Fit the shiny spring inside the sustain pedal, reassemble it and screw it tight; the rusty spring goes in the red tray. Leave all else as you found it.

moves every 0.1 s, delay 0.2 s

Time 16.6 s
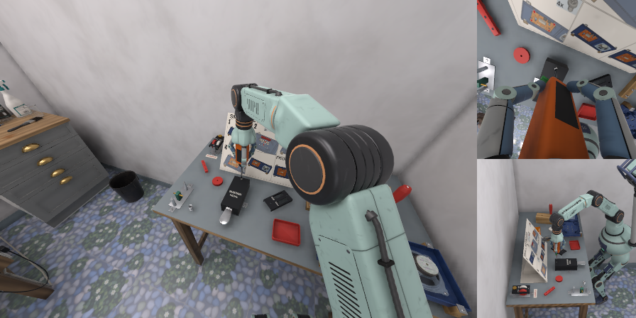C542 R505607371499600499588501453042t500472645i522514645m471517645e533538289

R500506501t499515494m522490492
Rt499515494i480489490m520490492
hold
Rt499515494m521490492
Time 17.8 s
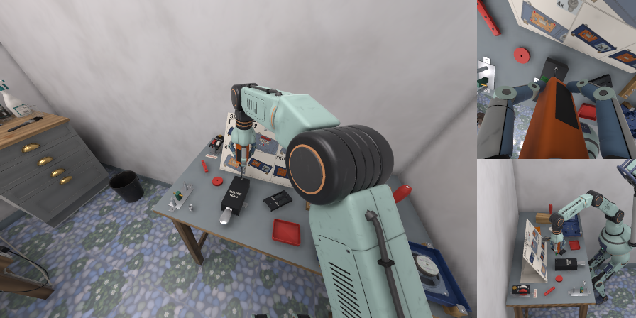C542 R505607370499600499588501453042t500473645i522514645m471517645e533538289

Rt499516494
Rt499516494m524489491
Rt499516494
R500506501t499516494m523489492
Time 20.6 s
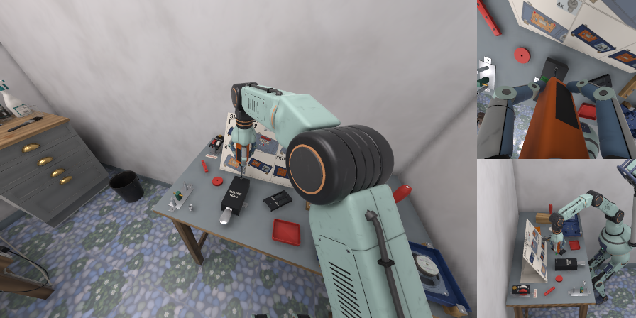C542 R505606371499600499588501453042t500473645i522514645m471517645e533538289

Rt499516494m523489491
Rt499516494
Rt499515494m523490492
Rt499515494
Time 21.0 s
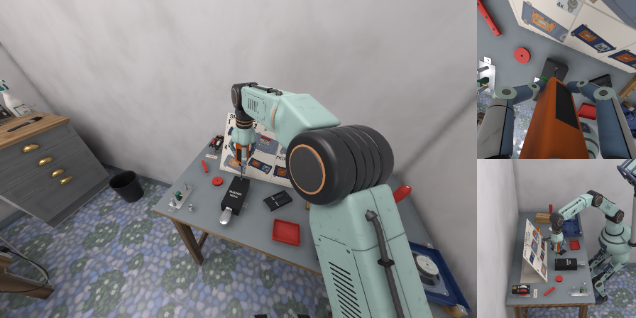C542 R505606371499600499588501453042t500473645i522514645m471517645e533538289

Rt499515494
Rt499515494
Rt499515494
Rt499515494m523489491
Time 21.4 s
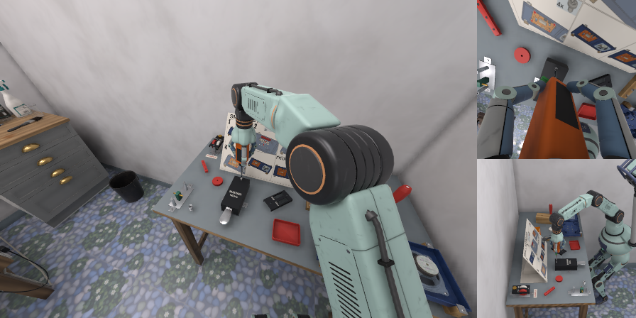C542 R505606371499600499588501453042t500473645i522514645m471518645e533538289

Rt499515494
Rt499515494
Rt499515494
Rt499515494i478489489
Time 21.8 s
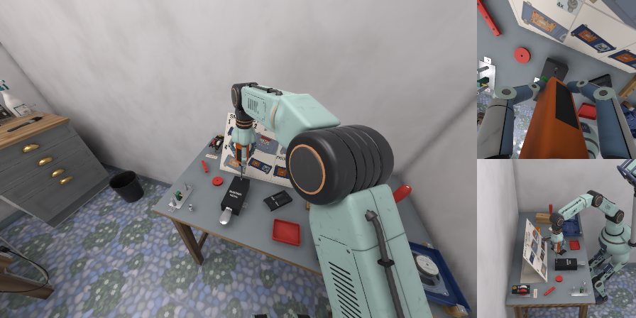C542 R505606371499600499588501453042t500473645i522514645m471517645e533538289

Rt499516494
Rt499516494
Rt499515494m523490492
Rt499515494m522490492
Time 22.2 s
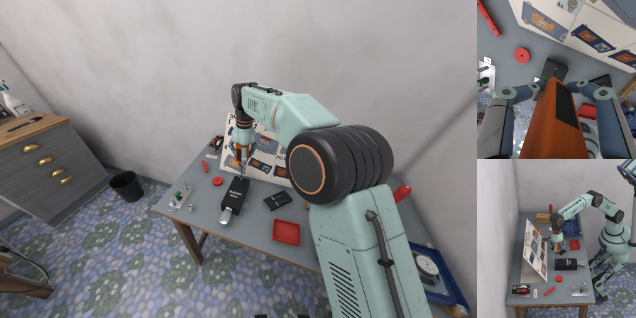C542 R505606371499600499588501453042t500473645i522514645m471517645e533538289

Rt499515494
Rt499515494m523490491
Rt499515494
Rt499515494
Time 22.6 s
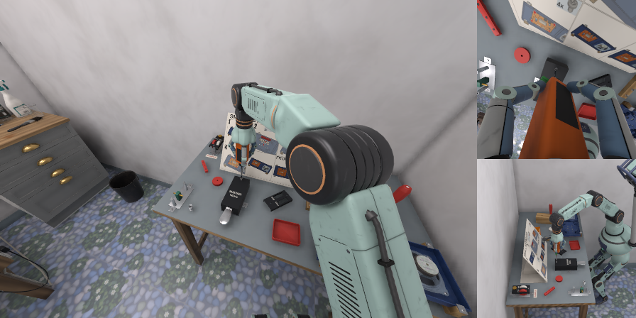C542 R505606371499600499588501453042t500473645i522514645m471517645e533538289

Rt499516494
Rt499516494
Rt499516494m523490492
Rt499515494
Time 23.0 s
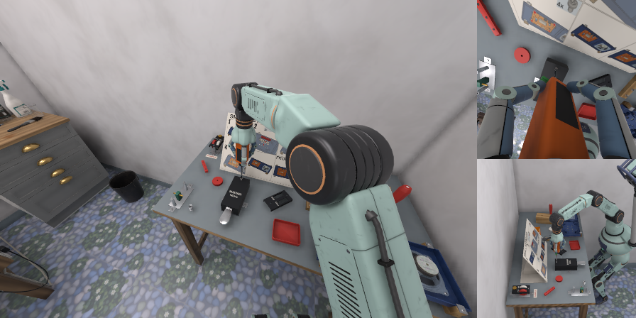C542 R505606371499600499588501453042t500473645i522514645m471517645e533538289

Rt499515494
Rt499515494m522490492
Rt499515494m523490492
Rt499515494
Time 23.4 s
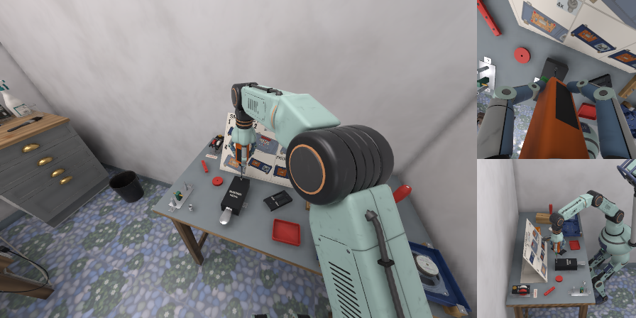C542 R505606371499600499588501453042t500473645i522514645m471517645e533538289

Rt499515494
Rt499515494
Rt499515494
Rt499515494
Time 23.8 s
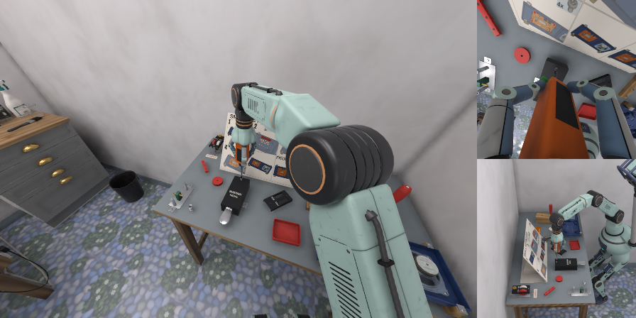C542 R505606371499600499588501453042t500473645i522514645m471517645e533538289

Rt499515494
Rt499515494
Rt499515494
Rt499515494
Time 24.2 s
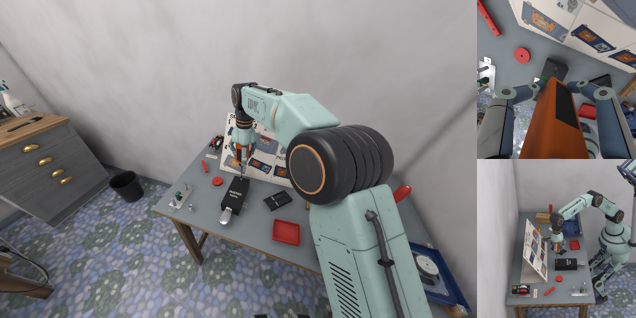C542 R505606371499600499588501453042t500473645i522514645m471517645e533538289

Rt499515494
R500504500t499515494
R500497500t499515494
R500492499t499515494m524489491
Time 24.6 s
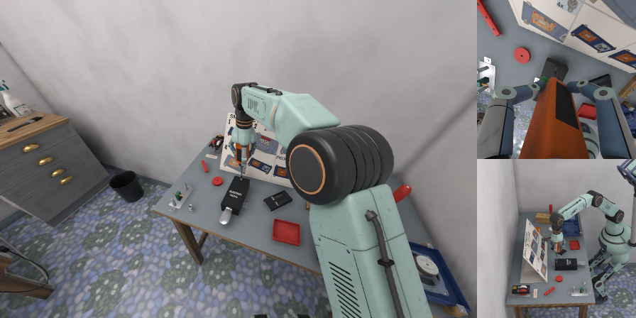C542 R505606371499600499588501453042t500473645i522514645m471517645e533538289

R500488497499500500500t499515494m525489490
R506485496t499515494m524489491
R516484496t499515494m523490491
R529486496500499500500t499515495
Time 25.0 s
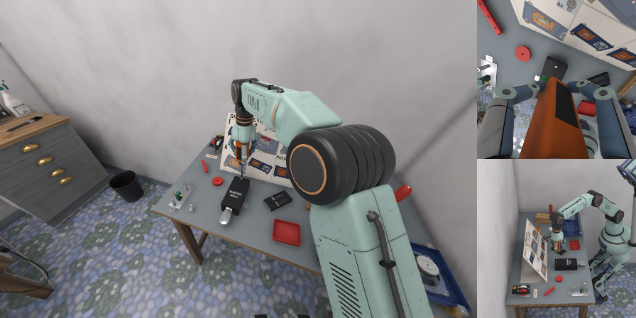C542 R505603369499600498588500453042t500473645i522514645m471518646e533537288

R541492494t499514495i479489490
R547497493t499514495
R549499493500499499500t499514494i479490490m520491493
R549499493t499513495i480490490m519492494
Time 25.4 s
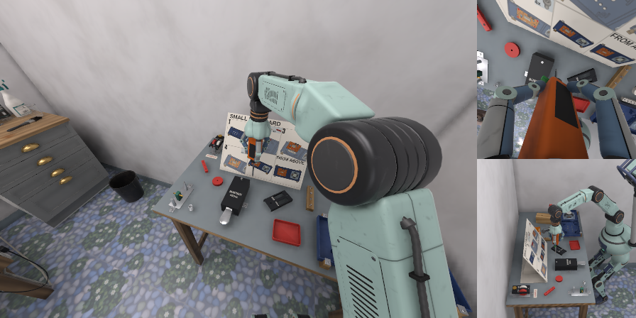C542 R519599367499600498589500454043t500473646i522514645m471518646e539532284

R549499493t499513495i480491491
R550499493500499500500t499512495m521491493
R549499493t499512496i481491491
R549499493t499512495m520491493
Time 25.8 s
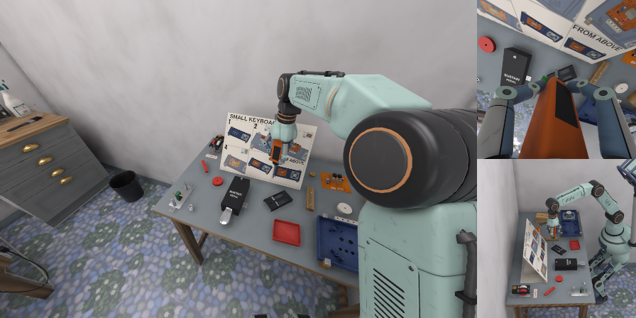C542 R541599364499600498589500454043t500473646i522515646m471518646e547527279

R549499493500499499500t499512496m519492494
R548499493t499511495m518492494
R549500493t499511496i482491492
R549500493500499499500t499511496
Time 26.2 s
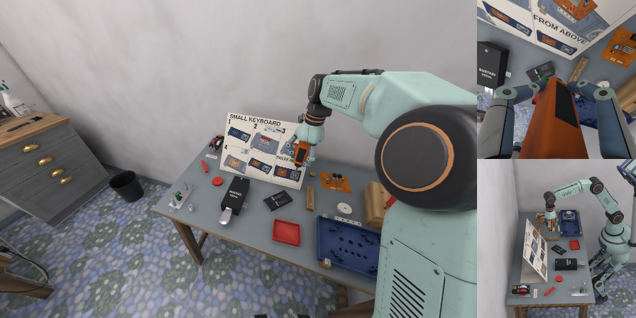C542 R563599361499600498590500456043t500473646i522515646m471518646e554525276

R549499493t499511496m520491493
R549499492500499500500t499511496
R548499493t499511496
R549499493500499499500t499511496i482492492m519492494
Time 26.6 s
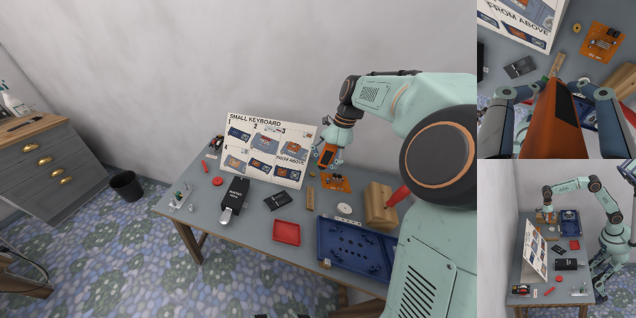C542 R585599357499600499590500457043t500473646i522515646m471518646e561525275

R550499493
R549500493
R548499493500499499500
R550499493
